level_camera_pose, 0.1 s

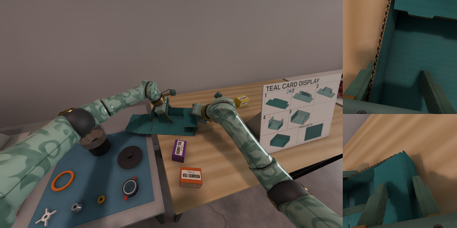R 118 399 428, -26 69 67, 91 40 -6, 38. L 1 453 470, 49 87 8, -8 13 -99, 62. Base. Head 9 43. Camera 475, 0 68 73, 100 0 0
R529600357474569567591540494038 L500613367549587508492513401062 B500500500 E500500

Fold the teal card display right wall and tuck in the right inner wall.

R528602358479573565594533494034 L500615367549587508493514401062
